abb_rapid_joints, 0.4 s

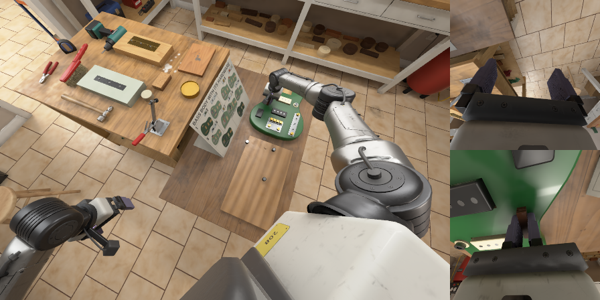R joints 40 56 -58 45 79 -64 50, 475 -633 54, 0 0 -100, 91 43 0, 13. L joints 62 56 -67 128 77 -99 68, 400 240 315, 0 0 -100, 0 100 0, 94. Torso joints 416. Base. Camera 201 -36 809, 26 -23 -94, -66 -75 0
T_ROB_R: MoveAbsJ [40.2,55.5,-58.4,45.5,79.1,-63.7,49.7], vmax, fine, tool0;
T_ROB_R: g_MoveTo 13.3;
T_ROB_L: MoveAbsJ [61.9,55.9,-67.0,128.3,77.3,-98.8,68.3], vmax, fine, tool0;
T_ROB_L: g_MoveTo 94.0;
Set_torso [416.5];
Set_base [0.0,0.0,0.0];

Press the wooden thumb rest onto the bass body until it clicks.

T_ROB_R: g_MoveTo 28.3;
Set_base [-0.1,-0.1,0.0];
